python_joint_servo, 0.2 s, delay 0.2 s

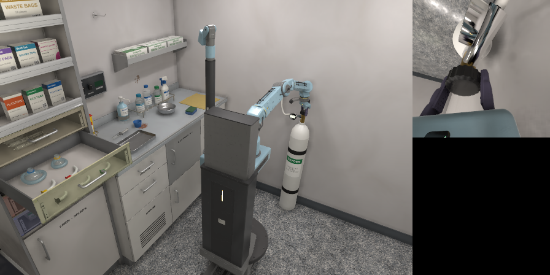R joints 3 70 -20 40 -5 82 9, 770 -124 937, 4 -4 -100, 75 66 0, 53. Torso joints 580. Base. Camera -1270 -570 1840, 73 47 -50, 54 -84 -1
arm.servo_j([0.059, 1.230, -0.354, 0.689, -0.095, 1.437, 0.154])
arm.gripper.move(0.053)
torso.move(0.580)
base.move(0.000, 0.000, 0.000)

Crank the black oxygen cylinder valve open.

arm.servo_j([0.058, 1.228, -0.364, 0.695, -0.087, 1.437, 0.200])
arm.gripper.move(0.071)
